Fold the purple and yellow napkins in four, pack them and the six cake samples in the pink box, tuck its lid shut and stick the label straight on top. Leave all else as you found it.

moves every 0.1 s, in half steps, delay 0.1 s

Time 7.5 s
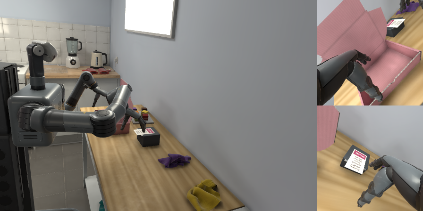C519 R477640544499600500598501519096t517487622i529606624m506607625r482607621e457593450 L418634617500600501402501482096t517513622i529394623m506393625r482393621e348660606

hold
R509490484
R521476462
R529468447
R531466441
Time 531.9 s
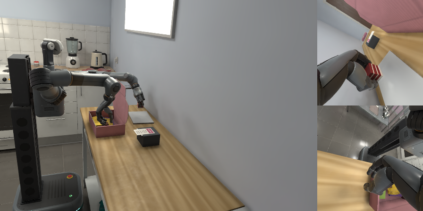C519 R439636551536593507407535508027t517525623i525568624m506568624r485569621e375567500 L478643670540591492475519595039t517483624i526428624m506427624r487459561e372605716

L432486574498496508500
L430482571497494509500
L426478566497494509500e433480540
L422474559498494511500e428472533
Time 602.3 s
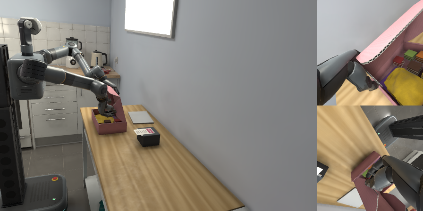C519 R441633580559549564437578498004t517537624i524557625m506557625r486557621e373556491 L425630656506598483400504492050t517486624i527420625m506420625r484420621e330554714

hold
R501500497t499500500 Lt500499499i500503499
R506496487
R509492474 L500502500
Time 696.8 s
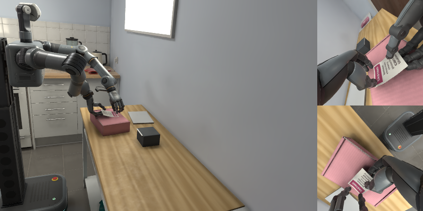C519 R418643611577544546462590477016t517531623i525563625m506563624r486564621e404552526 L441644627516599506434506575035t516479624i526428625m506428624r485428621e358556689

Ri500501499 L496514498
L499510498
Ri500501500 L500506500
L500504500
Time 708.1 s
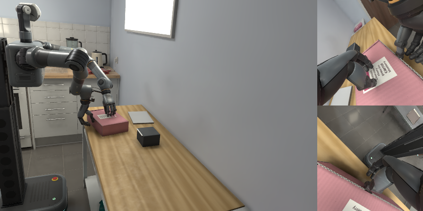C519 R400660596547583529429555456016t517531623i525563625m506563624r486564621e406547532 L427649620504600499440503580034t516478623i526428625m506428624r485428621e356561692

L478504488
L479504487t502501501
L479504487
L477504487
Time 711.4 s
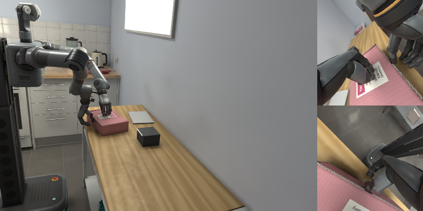C519 R400660596547583529429555456016t517531623i525563625m506563624r486564621e406547532 L423649617506600495441507580003t518462623i524443625m506443624r486442621e355561694

L523504516t498504501
L524504518
L523504516
L524504518
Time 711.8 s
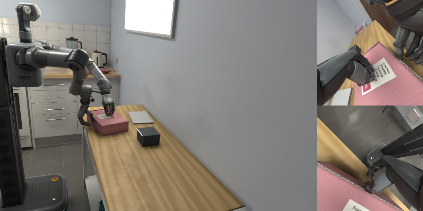C519 R400660596547583529429555456016t517531623i525563625m506563624r486564621e406547532 L427649620506600495441507580004t517463623i524443625m506443624r486443621e354564694

L524504518
L525504519
L525504519
L524504518
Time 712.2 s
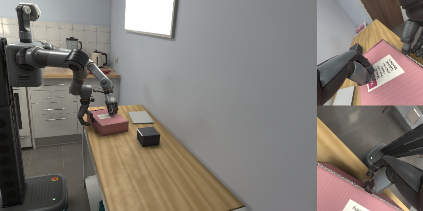C519 R400660596547583529429555456016t517531623i525563625m506563624r486564621e406547532 L432648623506600496441507580004t517463623i524443625m506443624r486443621e354567693

L523504516t497504501
L523504516
hold
L506506508499498498500
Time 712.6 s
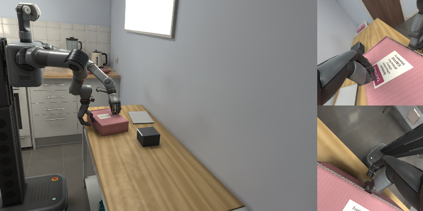C519 R400660596547583529429555456016t517531623i525563625m506563624r486564621e406547532 L437648626506600496441507580004t517464623i524443625m506443624r486443621e355570692

hold
hold
L502498503
L502490503i500499500m500499500
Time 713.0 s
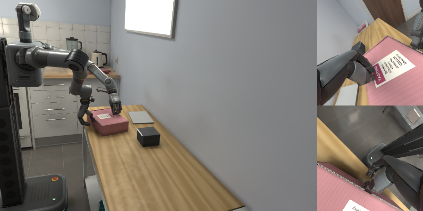C519 R400660596547583529429555456016t517531623i525563625m506563624r486564621e406547532 L437648626507600495440508580004t517463623i524443625m506443624r486443621e354570692

L503476501t499502501
L498464501t502501500i500497500m500497500r500498500
L492454506t502504499i501493500m500493500r499493500
L485450510t502499499i500498500m500498500r500498500
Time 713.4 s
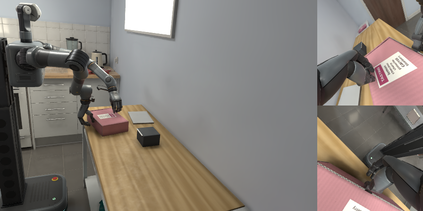C519 R400660596547583529429555456016t517531623i525563625m506563624r486564621e406547532 L438644627507600495440508580009t515467625i524442625m506442624r486442621e354567693

L477450520t501504499i501495500m500495500r499494500
L472452526t500502500i500498500m500498500r500498500
L468454531502498503500t500508500i501492500m500492500r499492500
L464456533504496507500t500502500i500498500m500498500r500498500e472460530
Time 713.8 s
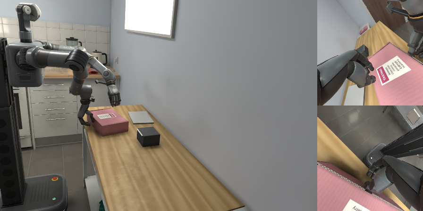C519 R400660596547583529429555456016t517531623i525563625m506563624r486564621e406547532 L433633630507600495440508579017t517470623i525437625m506437624r486436621e351558700

L464460533507494507500t500507500i501494500m500494500r499494500e471456529
L466462535508490509500t500502500i500499500m500499500r500498500e478442517
L467464537509490511500t500507500i501493500m500493500r499493500e477444516
L468466535509490511500t500502500i500498500m500498500r500498500e476452514
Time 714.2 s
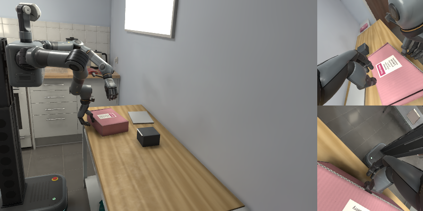C519 R400660596547583529429555456016t517531623i525563625m506563624r486564621e406547532 L425623638503600499435502576028t517475624i526431625m506431624r485431621e345547706

L473472532508490509500t500507500i501493500m500493500r499494500e479458509
L477476527507492510500t500502500i500499500m500499500r500499500
L482480519504494507500t500507500i501494500m500493500r499494500
L487488513503496505500t500510500i501490500m500490500r499490500
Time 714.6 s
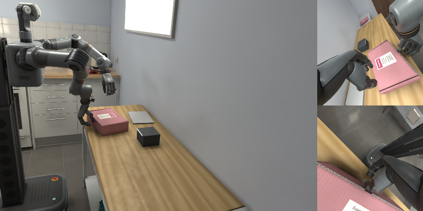C519 R400660596547583529429555456016t517531623i525563625m506563624r486564621e406547532 L419617645496600505430493571039t516481624i526426625m506426624r485426621e340537708

L494494506t500515500i501485500m500485500r499486500
L498498501t500517500i502483500m500483500r499484500
Lr499488500
hold
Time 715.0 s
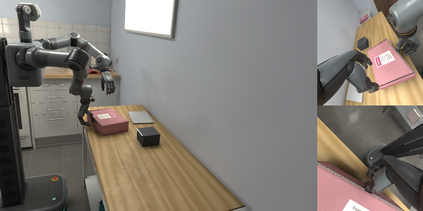C519 R400660596547583529429555456016t517531623i525563625m506563624r486564621e406547532 L417615647493600506429491570066t516494624i527412625m506412625r484412621e339535709

L500500500
hold
R504500502
R509500506
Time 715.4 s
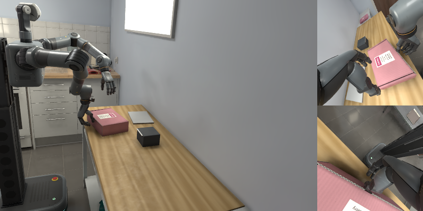C519 R400660596547583529429555456016t517531623i525563625m506563624r486564621e406547532 L417615647493600506429491570080t516501624i528406625m506405625r483405621e339535709

R513500508
R513500508
R512500507
R512500507
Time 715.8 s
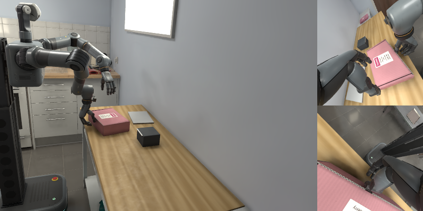C519 R403660598547583529429555456015t517532623i525563625m506563624r486564621e406547533 L417615647493600506429491570080t516501624i528406625m506405625r483405621e339535709

R512500507t500498501
R512500507
R512500507
R512498507t499498500
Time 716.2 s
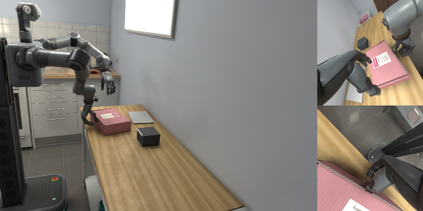C519 R405660599547583529429555456016t517531624i525563625m506563624r486564621e406547534 L417615647493600506429491570080t516501624i528406625m506405625r483405621e339535709

R509498503
R507500503t499497500
Rt500497500
hold
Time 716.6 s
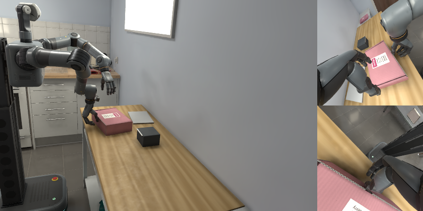C519 R407660600547583529429555456016t516531623i525563625m506563624r486564621e407547535 L417615647493600506429491570080t516501624i528406625m506405625r483405621e339535709

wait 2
Rt501498501
hold
R497496495
R492492491
R486488486t499500500
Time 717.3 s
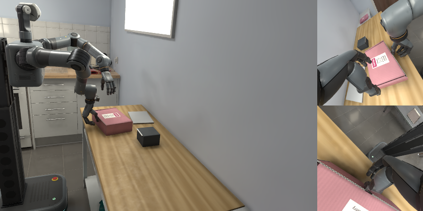C519 R407659600547583529429555456018t517529624i525563625m506563624r486564621e406547534 L417615647493600506429491570080t516501624i528406625m506405625r483405621e339535709

R482480483t500499500i500501500m500502500r500502500
R489468483t500500499
R501456483500502500500t500499499i500502500m500503500r500502500
R513452487t500499500i500502500e486460478
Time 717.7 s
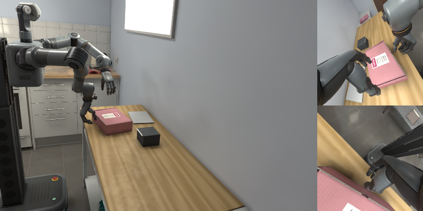C519 R404655597547583529429555456019t517528624i525564625m506564624r486565621e405544530 L417615647493600506429491570080t516501624i528406625m506405625r483405621e339535709

R519452489498502501500t500497500i500503500m500503500r500502500e486462483
R525454491498502504500i500503500r500503500
R527456489t500497500i500503500m500502500
R526458485498502501500t500495500i500505500m500505500r500505500
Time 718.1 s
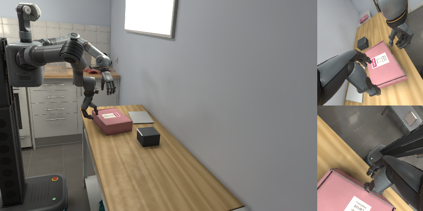C519 R408644594546584528428554456024t517526623i525567625m506567624r486567621e402536525 L417615647493600506429491570080t516501624i528406625m506405625r483405621e339536709

R526458481498504501500t500497500i500502500m500502500r500502500
R528460477498504504500t500493500i501507500m500507500r499507500
R526462473498504504500t500498500i500502500m500502500r500502500
R525464469497504502500t500493500i501507500m500507500r499507500
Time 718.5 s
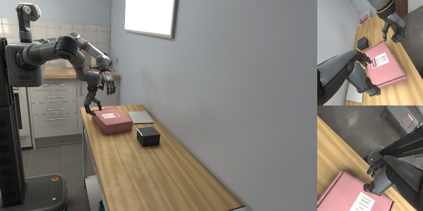C519 R413635590545585526426552457033t517522623i526571625m506571625r485571621e397531519 L417615647493600506429491570080t516501624i528406625m506405625r483405621e339536709

R524468467497504502500t500498500i500501500m500502500r500502500
R523468466499504503500t500493500i501507500m500507500r499507500
R522468464499504503500t500498500i500501500m500501500r500501500
R522470464497504502500t500493500i501507500m500506500r499506500e478486478
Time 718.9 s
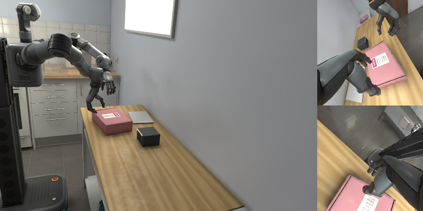C519 R419628582544586524424550459043t517517624i526576625m506577625r485577621e392529512 L417615647493600506429491570080t516501624i528406625m506405625r483405621e339536709

R522470464497504502500t500498500i500501500m500501500r500501500
R521472470t500493500i501507500m500507500r499507500
R516478477499502503500t500499500i500501500m500502500r500502500
R512484482t500493500i501507500m500507500r499507500
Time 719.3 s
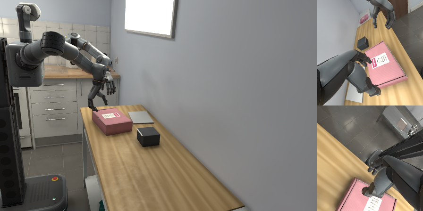C519 R423621575543587522422548460053t517512624i527581625m506581625r484581621e387527507 L417615647493600506429491570080t516501624i528406625m506405625r483405621e339536709

R509488489498502501500t500490500i501510500m500510500r499510500
Rt500488500i501511500m500511500r499511500
R500498500t500492500
hold
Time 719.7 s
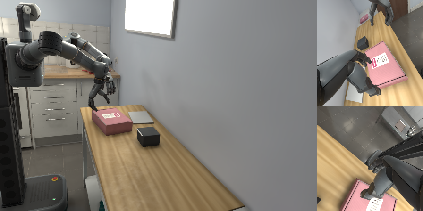C519 R425619572542588521421547461073t517502624i528592625m506592625r483592621e386527505 L417615647493600506429491570080t516501624i528406625m506405625r483405621e339536709

hold
hold
hold
hold
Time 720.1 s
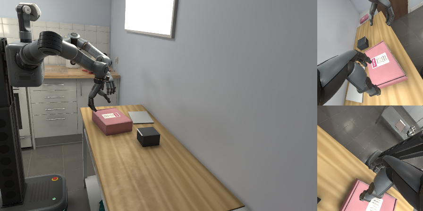C519 R425619572542588521421547461080t516498624i528594625m506595625r483595621e386527505 L417615647493600506429491570080t516501624i528406625m506405625r483405621e339536709

hold
hold
hold
hold
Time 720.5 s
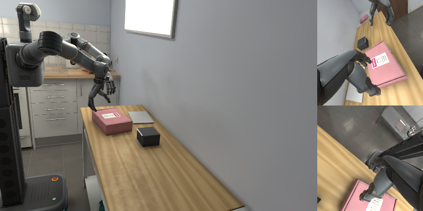C519 R425619572542588521421547461080t516498624i528594625m506595625r483595621e386527505 L417615647493600506429491570080t516501624i528406625m506405625r483405621e339536709

done
